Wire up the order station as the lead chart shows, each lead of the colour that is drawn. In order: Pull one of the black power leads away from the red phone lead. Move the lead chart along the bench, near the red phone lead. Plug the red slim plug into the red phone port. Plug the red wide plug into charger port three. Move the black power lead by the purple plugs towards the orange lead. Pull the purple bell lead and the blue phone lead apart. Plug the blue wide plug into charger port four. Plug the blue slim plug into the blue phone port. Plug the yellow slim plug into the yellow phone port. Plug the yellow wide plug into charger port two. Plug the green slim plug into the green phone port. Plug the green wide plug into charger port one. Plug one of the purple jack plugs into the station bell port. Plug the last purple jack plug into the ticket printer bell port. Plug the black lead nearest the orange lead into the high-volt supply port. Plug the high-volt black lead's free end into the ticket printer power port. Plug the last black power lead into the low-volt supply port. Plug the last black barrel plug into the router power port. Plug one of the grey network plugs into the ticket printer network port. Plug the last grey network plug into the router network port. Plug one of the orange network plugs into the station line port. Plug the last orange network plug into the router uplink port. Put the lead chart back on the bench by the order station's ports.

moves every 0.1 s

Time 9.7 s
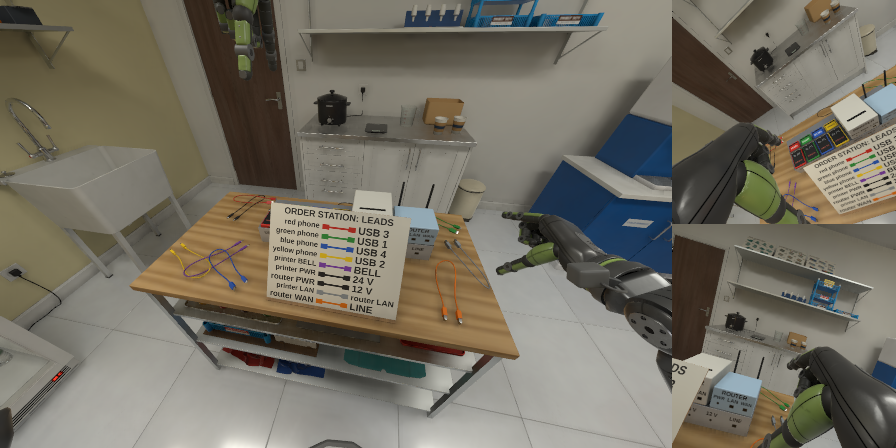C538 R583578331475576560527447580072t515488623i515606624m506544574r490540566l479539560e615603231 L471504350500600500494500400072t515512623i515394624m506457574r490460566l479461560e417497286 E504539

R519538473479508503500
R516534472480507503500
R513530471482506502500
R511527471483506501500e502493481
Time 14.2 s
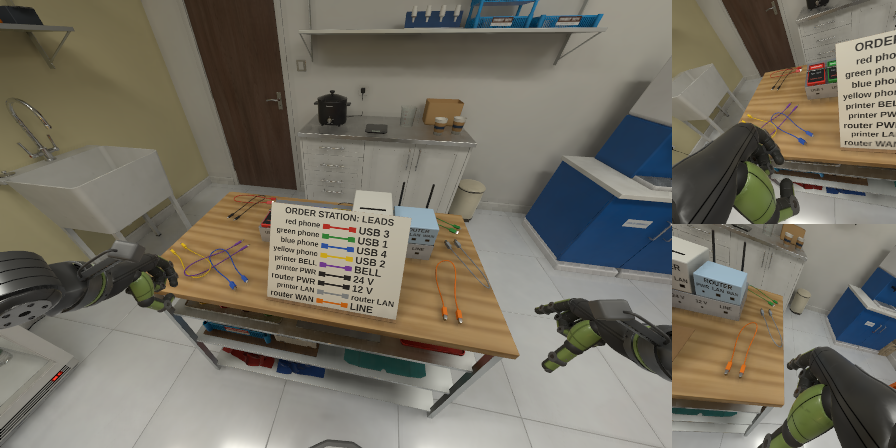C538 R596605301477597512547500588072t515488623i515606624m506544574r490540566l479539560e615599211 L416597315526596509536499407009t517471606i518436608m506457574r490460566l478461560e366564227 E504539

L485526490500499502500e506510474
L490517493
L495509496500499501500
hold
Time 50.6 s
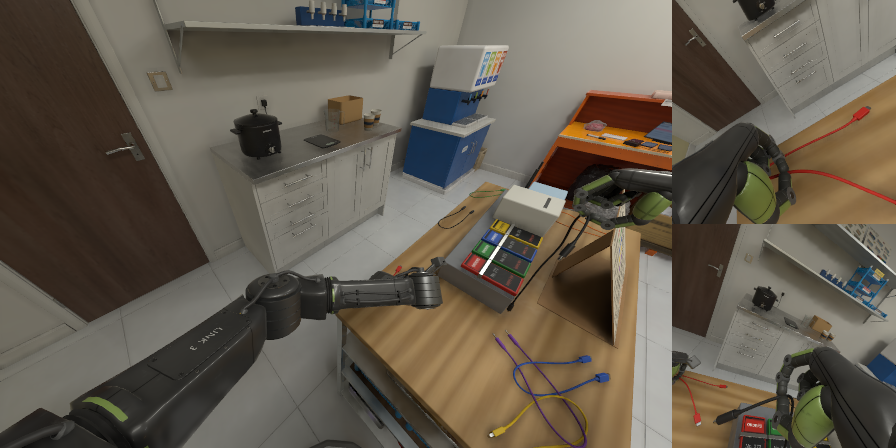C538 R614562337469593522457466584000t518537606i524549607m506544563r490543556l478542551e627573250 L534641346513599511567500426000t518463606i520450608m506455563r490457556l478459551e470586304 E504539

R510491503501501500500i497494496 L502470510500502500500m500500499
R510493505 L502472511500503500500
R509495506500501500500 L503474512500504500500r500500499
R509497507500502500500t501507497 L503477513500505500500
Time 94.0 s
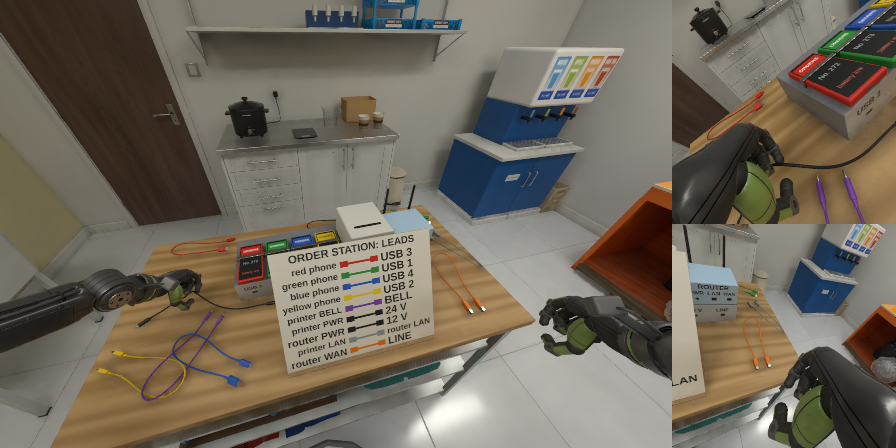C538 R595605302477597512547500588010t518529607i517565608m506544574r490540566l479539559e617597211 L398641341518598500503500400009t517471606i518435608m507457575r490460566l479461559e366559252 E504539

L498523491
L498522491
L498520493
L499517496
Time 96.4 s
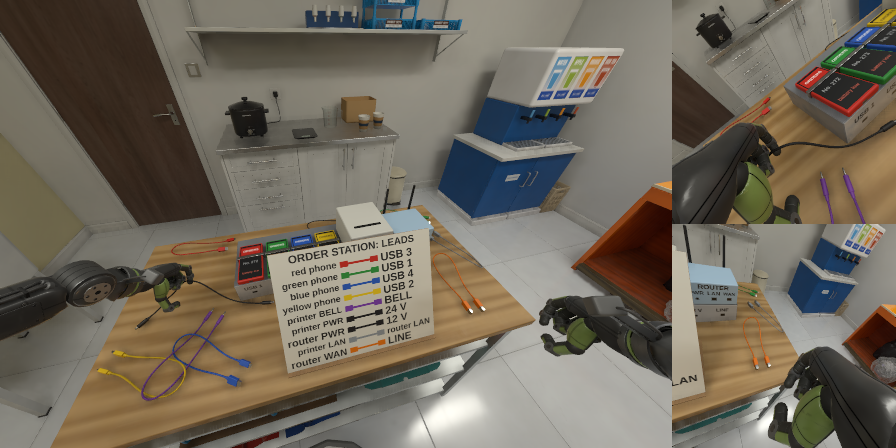C538 R595605302477597512547500588010t518529607i517565608m506544574r490540566l479539559e617597211 L397628338517598501503500400035t515488611i515418612m507457575r490460566l479461559e365555246 E504539

hold
L500499500
hold
hold
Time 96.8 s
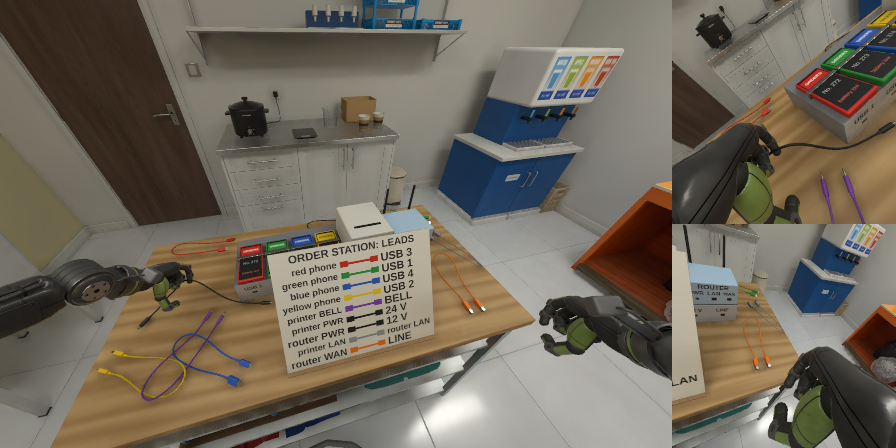C538 R595605302477597512547500588010t518529607i517565608m506544574r490540566l479539559e617597211 L397628338518598500503500400035t515488611i515418612m507457575r490460566l479461559e365554245 E504539

hold
hold
hold
hold
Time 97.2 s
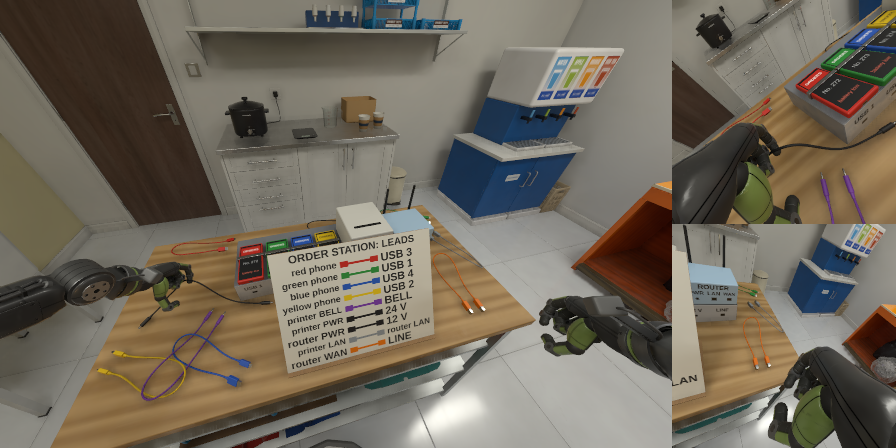C538 R595605302477597512547500588010t518529607i517565608m506544574r490540566l479539559e617597211 L397628338518598501503500400035t515488611i515418612m507457575r490460566l479461559e365554245 E504539

hold
L501507496
L501516492
L501521491
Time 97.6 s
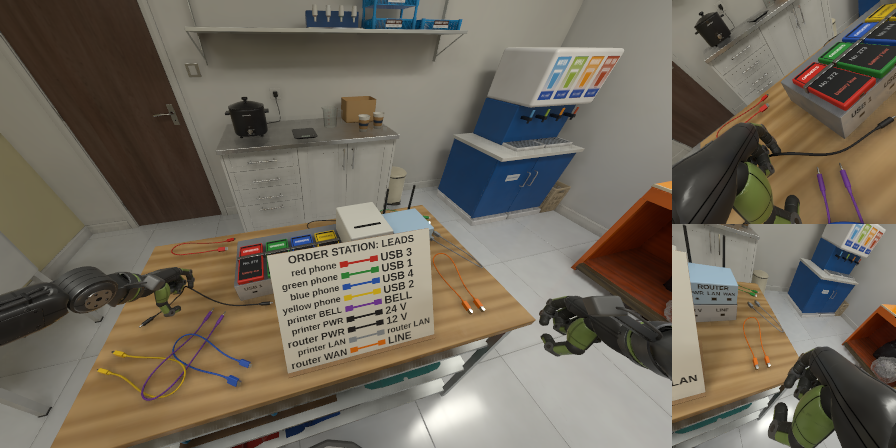C538 R595605302477597512547500588010t518529607i517565608m506544574r490540566l479539559e617597211 L397633336518598500503500400035t515488611i515418612m507457575r490460566l479461559e365555245 E504539

L501521491
L501521491
L501522490
L501522490
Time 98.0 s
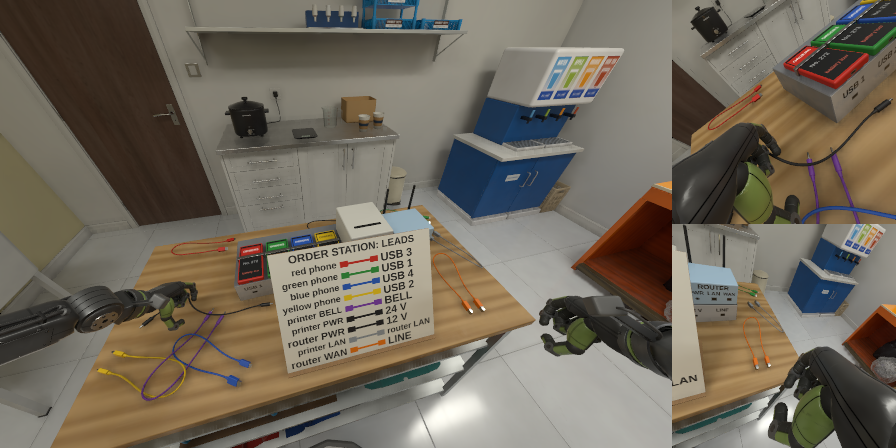C538 R595605302477597512547500588010t518529607i517565608m506544574r490540566l479539559e617597211 L397643332518598500503500400035t515488611i515418612m507457575r490460566l479461559e365556246 E504539

L501521491
L501518492
L501515493
L501509496
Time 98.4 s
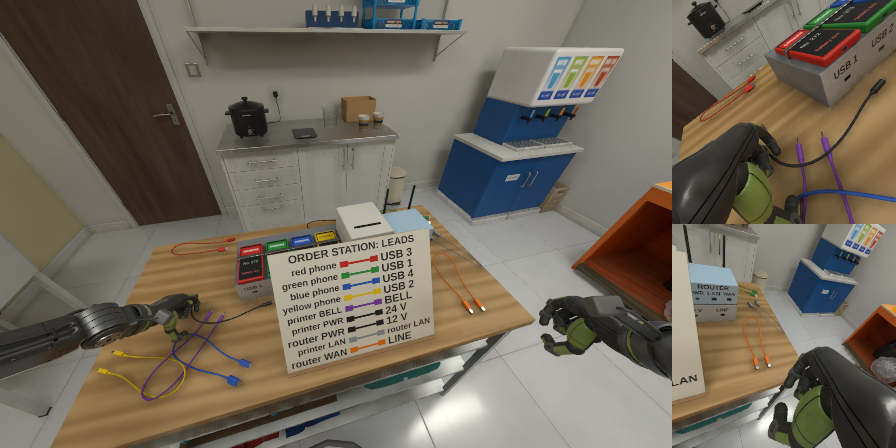C538 R595605302477597512547500588010t518529607i517565608m506544574r490540566l479539559e617597211 L398650329518598500503500400035t515488611i515418612m507457575r490460566l479461559e366558247 E504539

hold
hold
hold
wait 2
L500499500
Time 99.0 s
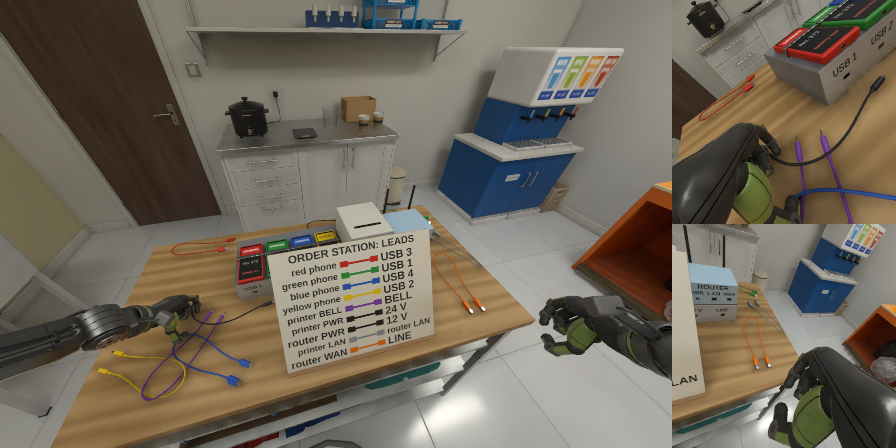C538 R595605302477597512547500588010t518529607i517565608m506544574r490540566l479539559e617597211 L398651329518598500503500400035t515488611i515418612m507457575r490460566l479461559e366558248 E504539

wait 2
L500499500i500500501
Lt501504506i500494507m499499511r500501505l500501501
Lt501512511i503485512m498490531r499499525l501503513
Lt501519511i504480510m498462547r497473550l499491538
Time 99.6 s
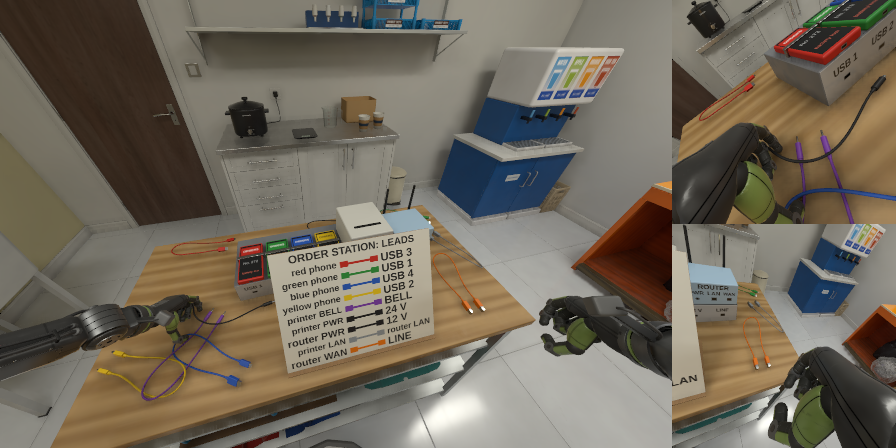C538 R595605302477597512547500588010t518529607i517565608m506544574r490540566l479539559e617597211 L398651329518598500503500400052t516496620i516406623m505453598r490462583l480464568e366558248 E504539

Lt498519505i505485504m498441537r496442549l494458546
Lt502512501i504494500m499449517r498442528l491438529
Lt499506499i502499500m500471501r500459505l494449506
Li501500500m501480498r501481498l499473493
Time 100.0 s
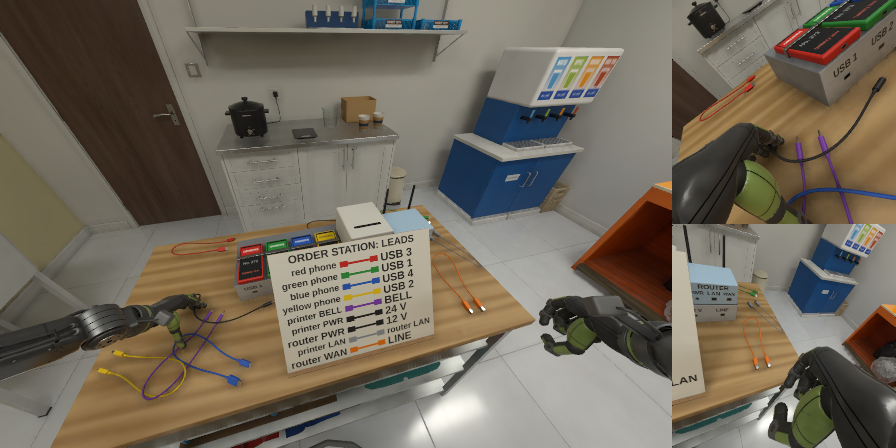C538 R595605302477597512547500588010t518529607i517565608m506544574r490540566l479539559e617597211 L397650329518598501503500400096t516512623i521396625m504396625r487398623l471403606e365558248 E504539

Lm501487498r500491498l501489495
Lm501490498r500497499
Li500499500m500497499
Lm500501500
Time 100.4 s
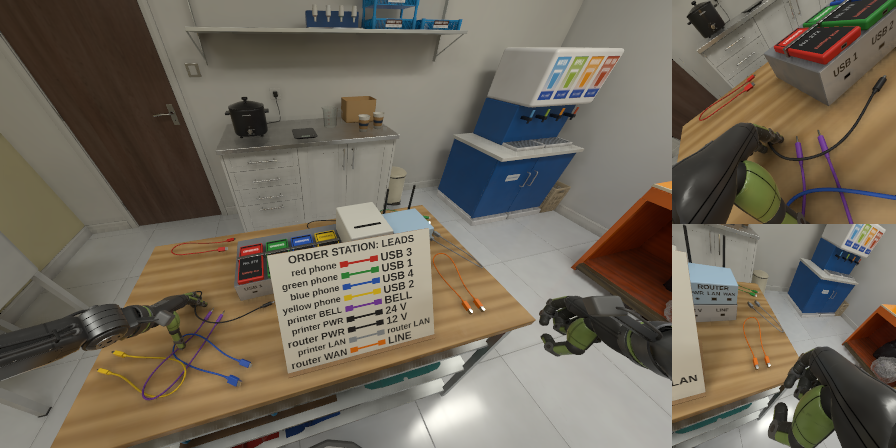C538 R595605302477597512547500588010t518529607i517565608m506544574r490540566l479539559e617597211 L398651329518598500503500400096t515513623i522393624m504385624r487393622l472396602e366558248 E504539

Li499500500m500503500
Lm500504501
Lm500505501
Lm500505501
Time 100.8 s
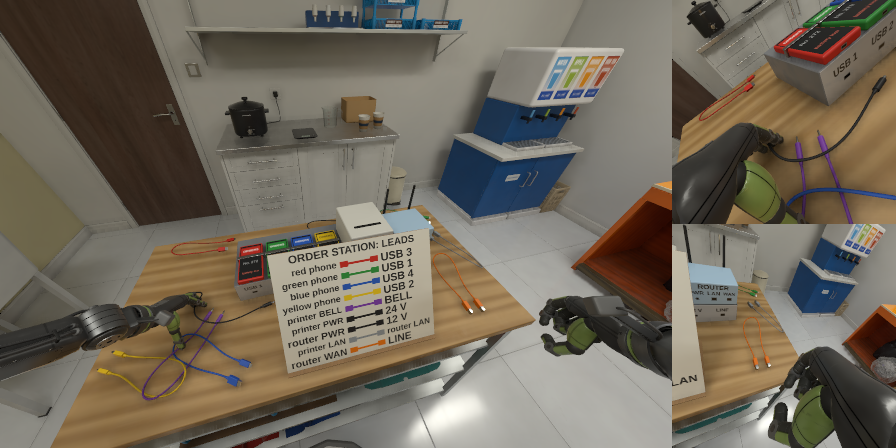C538 R595605302477597512547500588010t518529607i517565608m506544574r490540566l479539559e617597211 L398651329518598500503500400096t515513623i521394624m504390625r487393622l472396602e366558248 E504539

Lm500505501
hold
hold
hold
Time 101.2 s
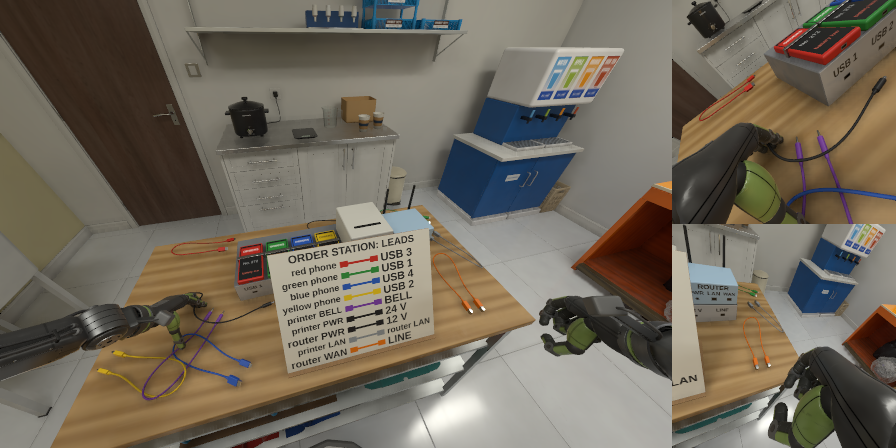C538 R595605302477597512547500588010t518529607i517565608m506544574r490540566l479539559e617597211 L398651329518598500503500400096t515513623i521394624m504394625r487393622l472395602e366558248 E504539

L501499495
L503498490m500502500
L504498488
L504498488i500501500
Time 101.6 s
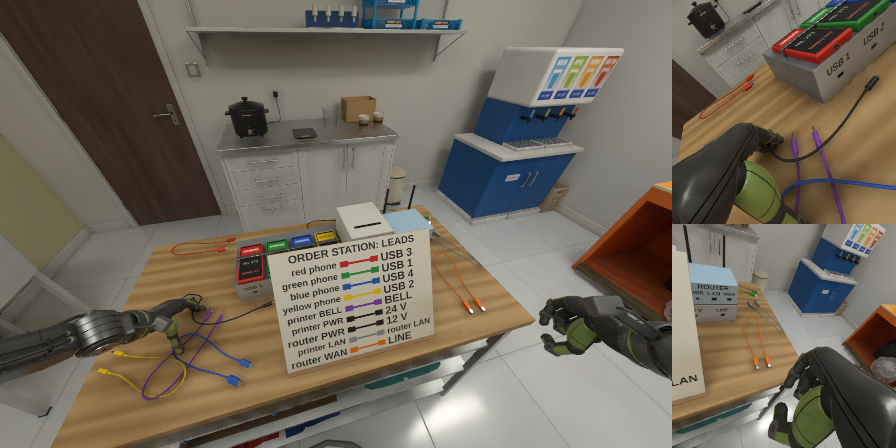C538 R595605302477597512547500588010t518529607i517565608m506544574r490540566l479539559e617597211 L399650325518598501503500400096t515513623i521394624m504395625r487393622l472395602e365557246 E504539

L503498489m500499500
L503498490
L502499494i500499499
Li500499500
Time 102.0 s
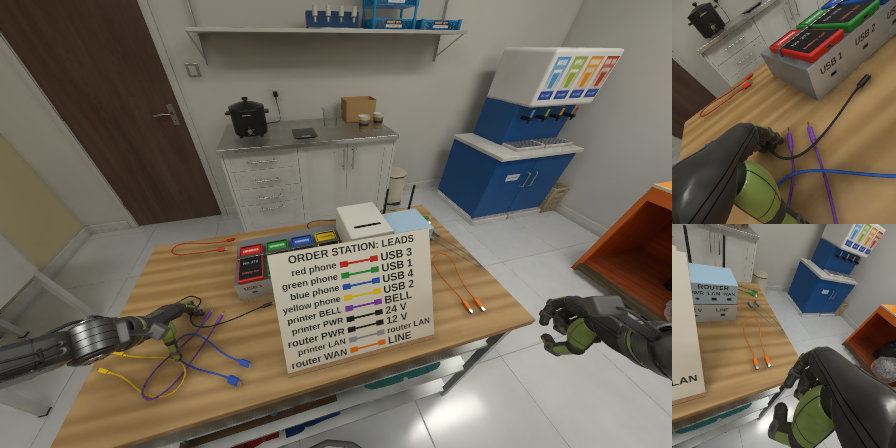C538 R595605302477597512547500588010t518529607i517565608m506544574r490540566l479539559e617597211 L399650322518598500503500400096t515513623i521395624m504394625r487393622l472395602e365555244 E504539

Li500498500
Lm500499500
L500499500i500501500
hold
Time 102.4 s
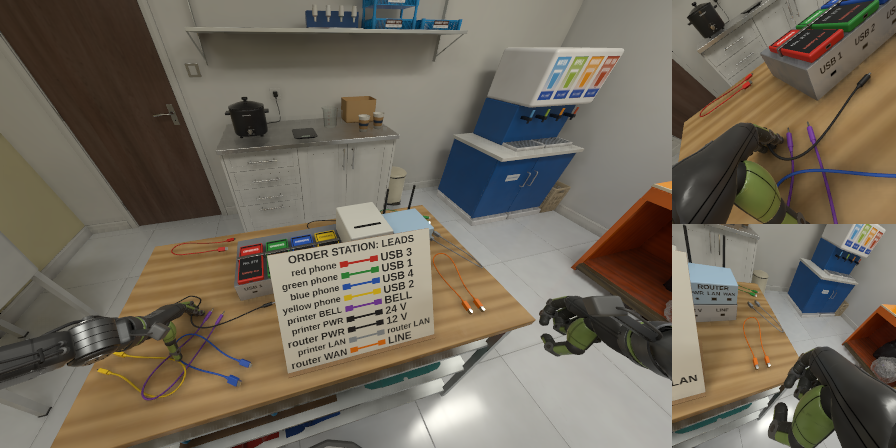C538 R595605302477597512547500588010t518529607i517565608m506544574r490540566l479539559e617597211 L400650322518598500503500400096t515513623i521396625m504393625r487393622l472395602e365555244 E504539

hold
Lm500501500
Li499496499m500510501r500504501
Li497496498m500535493r500524499l500511505
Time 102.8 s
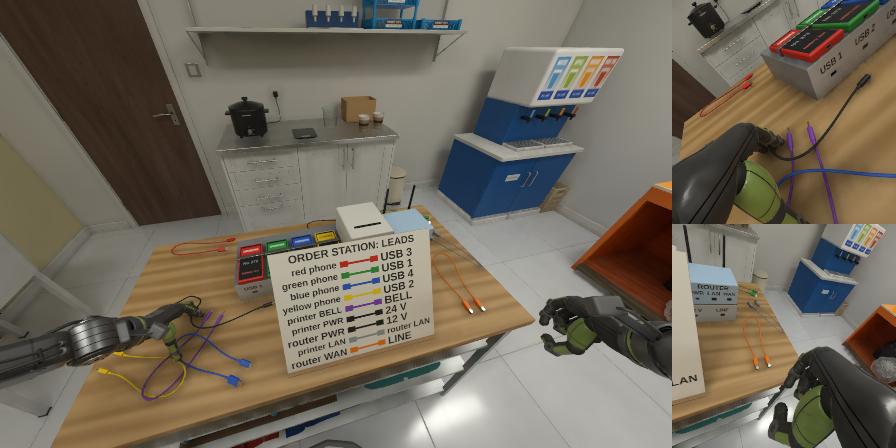C538 R595605302477597512547500588010t518529607i517565608m506544574r490540566l479539559e617597211 L399650322518598500503500400096t515513623i520396625m504400626r487396622l472396602e365555244 E504539

Li495497498m501555471r501558481l504542504
Lm502549456r502559455l507562482
Lm501527462r503537450l505550457
Lr501510468l503523457
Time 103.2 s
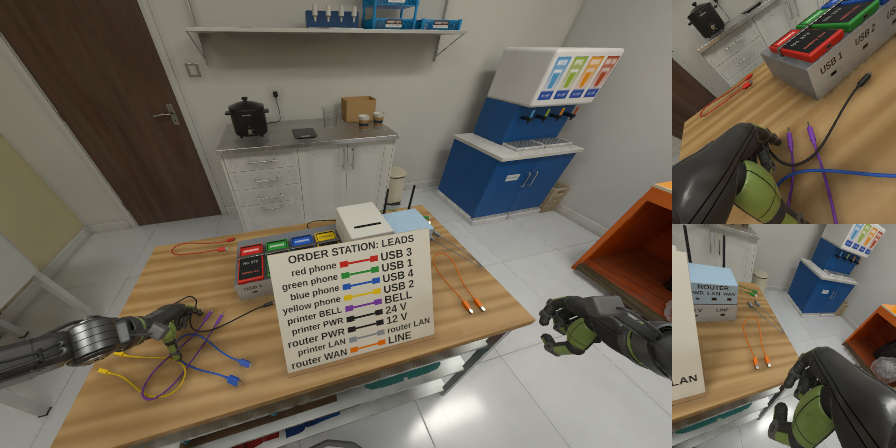C538 R595605302477597512547500588010t518529607i517565608m506544574r490540566l479539559e617597211 L399650322518598500503500400072t515513623i516395623m505456581r490460575l478462575e365555244 E504539

Li499499500m501502493r501501490l500502475
Lm501500494r500500498l500499492
Lr500500498l500499497
Lr500499496l501500499
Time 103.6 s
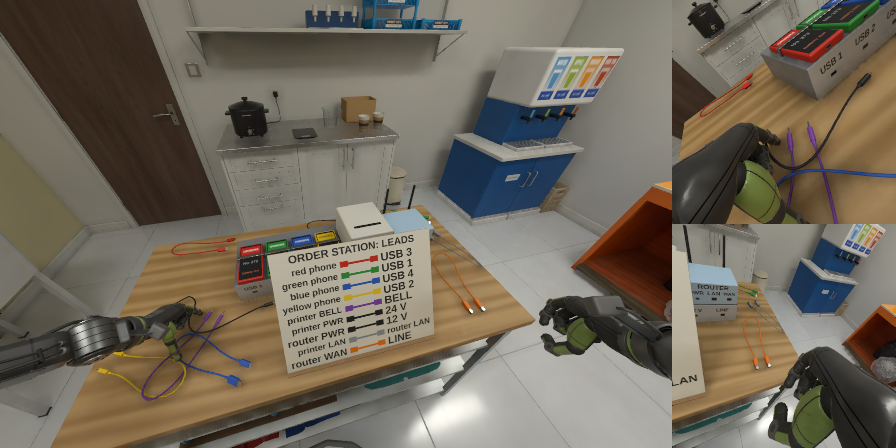C538 R595605302477597512547500588010t518529607i517565608m506544574r490540566l479539559e617597211 L399650322518598500503500400072t515513623i515394623m506456574r490460569l478461560e365555244 E504539

hold
Lr500500498
hold
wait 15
L501493500
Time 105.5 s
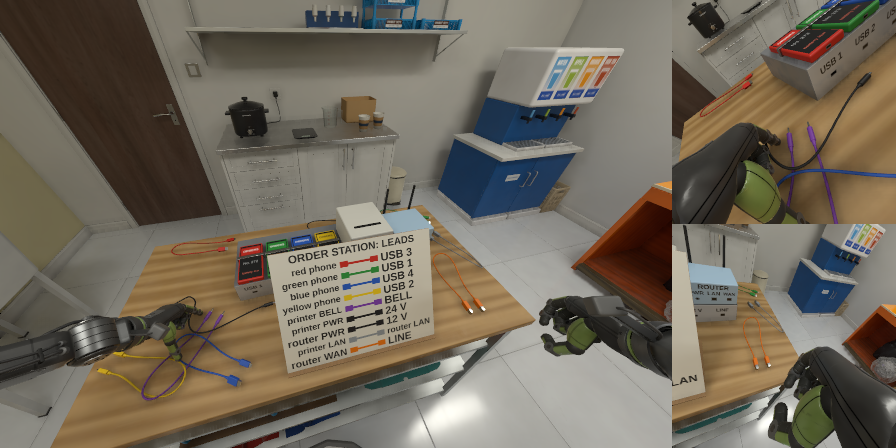C538 R595605302477597512547500588010t518529607i517565608m506544574r490540566l479539559e617597211 L399650322518598500503500400072t515513623i515394624m506456574r490460567l479461560e365555244 E504539

L502486500
L503483500
L504482500
L505481498
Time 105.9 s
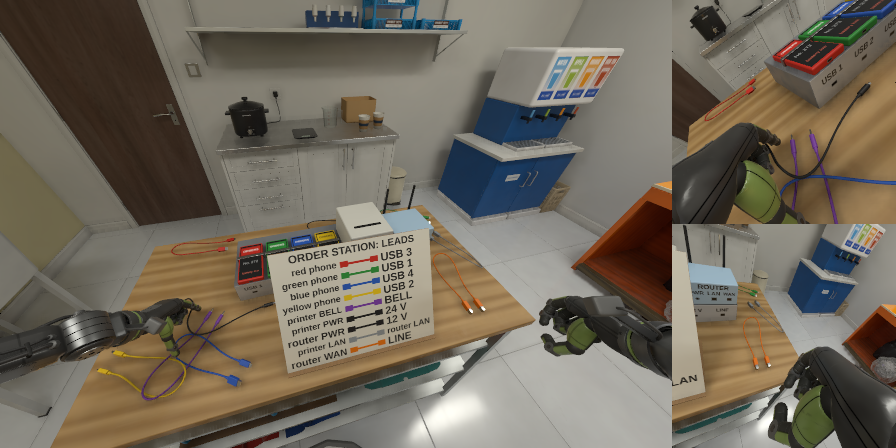C538 R595605302477597512547500588010t518529607i517565608m506544574r490540566l479539559e617597211 L401643322518598500503500400072t515513623i515394624m506456574r490460567l479461560e365552241 E504539

L506479495
L508473490
L511467486
L513464484
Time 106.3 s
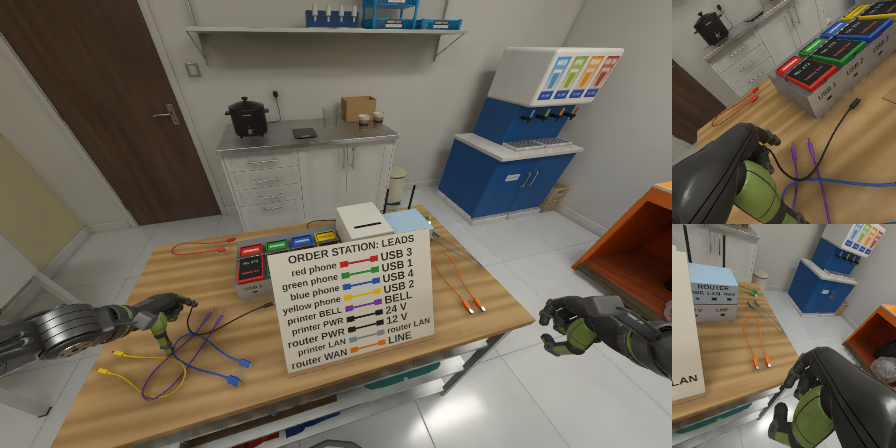C538 R595605302477597512547500588010t518529607i517565608m506544574r490540566l479539559e617597211 L404632318517598501503500400072t515513623i515394624m506456574r490460567l479461560e365546235 E504539

L513464484
L512465484e504485476
L511468486e505487480
L509475489e504488484
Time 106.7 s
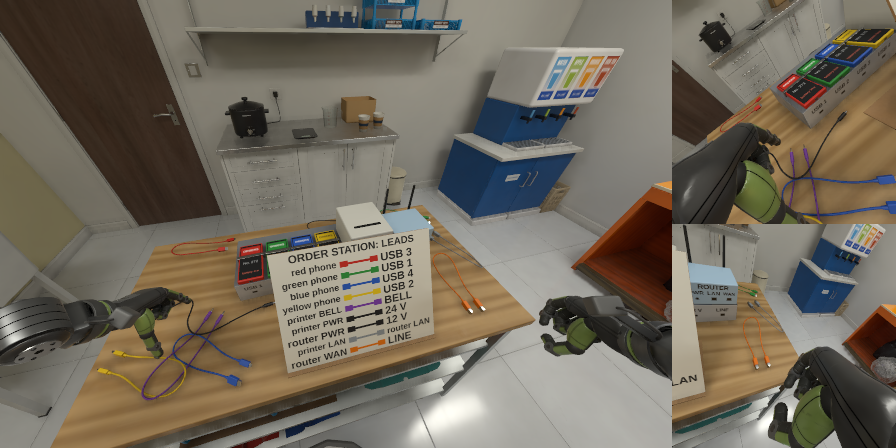C538 R595605302477597512547500588010t518529607i517565608m506544574r490540566l479539559e617597211 L409617312517598501503500400072t515513623i515394624m506456574r490460567l479461560e367539226 E504539

L506483492
L503491497
L501497500
hold
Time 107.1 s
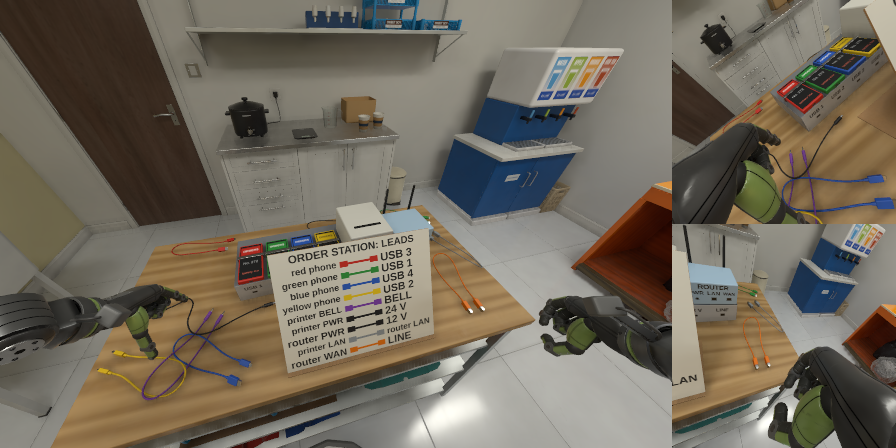C538 R595605302477597512547500588010t518529607i517565608m506544574r490540566l479539559e617597211 L410612309517598501503500400072t515513623i515394624m506456574r490460567l479461560e368536223 E504539

hold
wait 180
Li501500500m500500503
Li503500500m499497520r500503509l500500502
Li505500501m498477542r499494534l501501522
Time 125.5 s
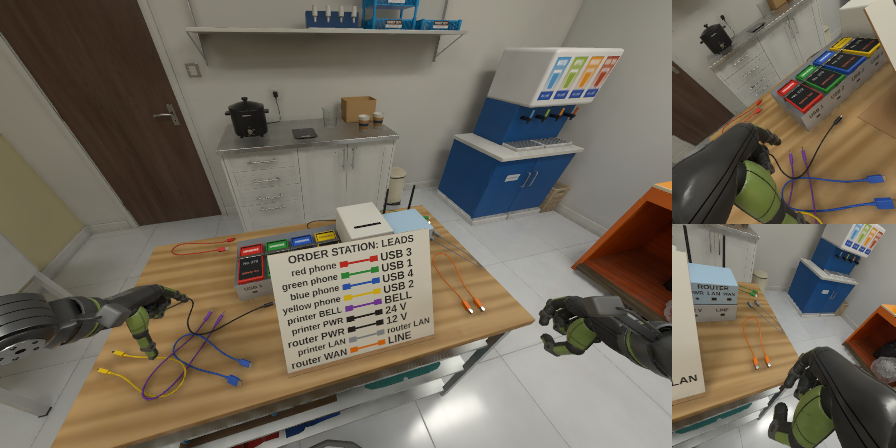C538 R595605302477597512547500588010t518529607i517565608m506544574r490540566l479539559e617597211 L411612310518598500503500400072t515513623i516394624m506457580r490461569l479461560e368536223 E504539

Lm498454544r497462553l497480544
Li503500500m499442528r498436543l493444541
Lm500464509l491437519
Li501500500m500481500r500468501l496461500
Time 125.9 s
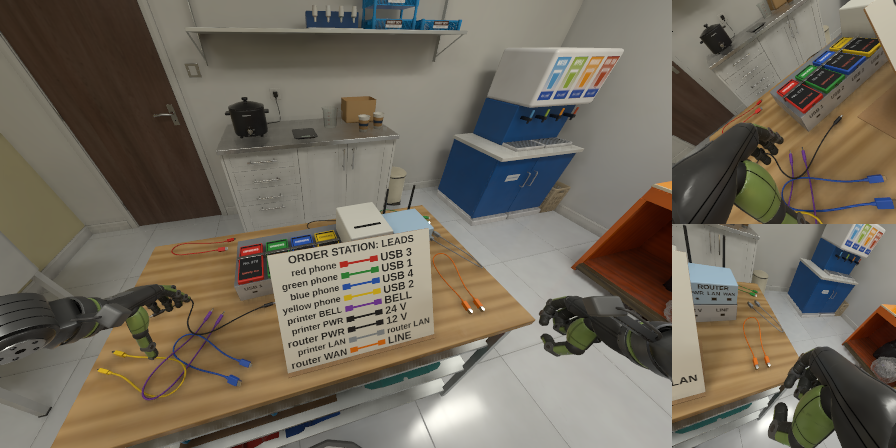C538 R595605302477597512547500588010t518529607i517565608m506544574r490540566l479539559e617597211 L411612310518598500503500400096t515513623i521395624m504401625r488406624l472413609e368536223 E504539

Lm500493500r500487498l500485495
Ll501493496
hold
hold
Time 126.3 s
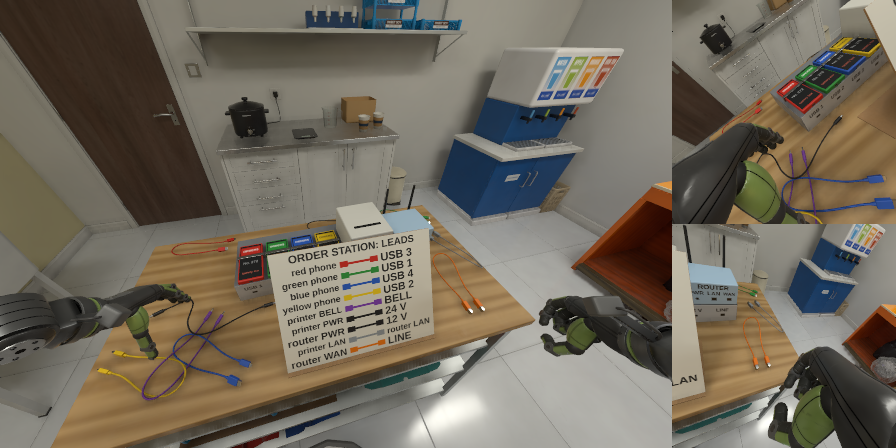C538 R595605302477597512547500588010t518529607i517565608m506544574r490540566l479539559e617597211 L411612310518598500503500400096t515513623i521394624m504394625r488393622l472396602e368536223 E504539

hold
Rt500498504i499504506m500500504r500500501
Rt500487514i498516515m499504522r500498512l500499504
Rt499472517i499530516m497527543r498512541l501501526
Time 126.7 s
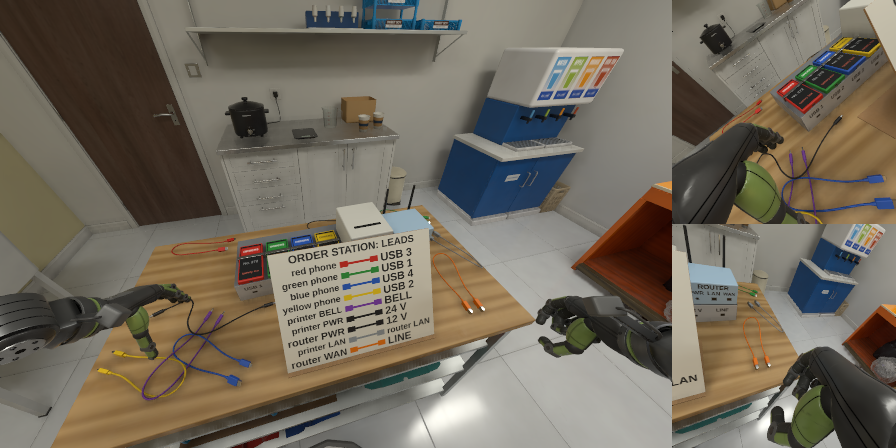C538 R595605302477597512547500588024t518521616i516576620m506545589r490538574l479538562e617597211 L411612310518598500503500400096t515513623i521394624m504394625r488393622l472395602e368536223 E504539

Rt499465511i502531509m498552544r497539553l497524546
Rt499472503i505523501m499555526r496565539l492559539
Rt498485499i505511499m501530507r500548516l492559517
Rm500516500r501525500l496540496
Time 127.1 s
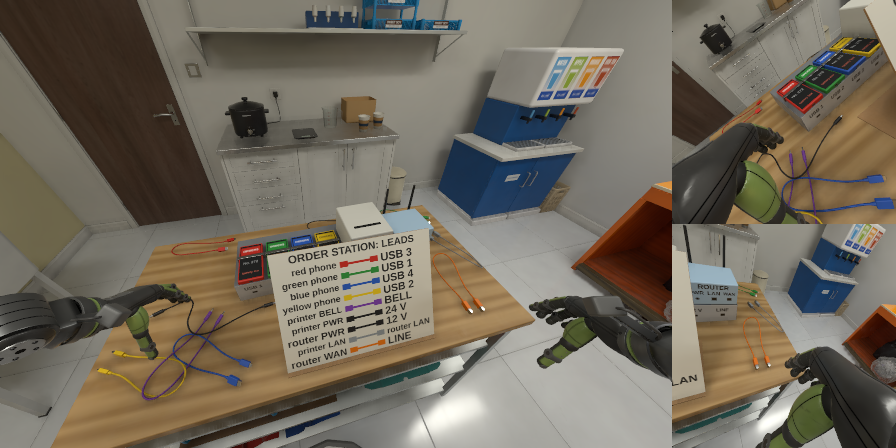C538 R595605302477597512547500588096t516488623i520605624m504599625r487598624l472594607e617597211 L410612310518598500503500400096t515513623i521394624m504394625r488393622l472395602e368536223 E504539

Rr501512498l500514495
Rl501506497
Rl501503498
Rl500502499
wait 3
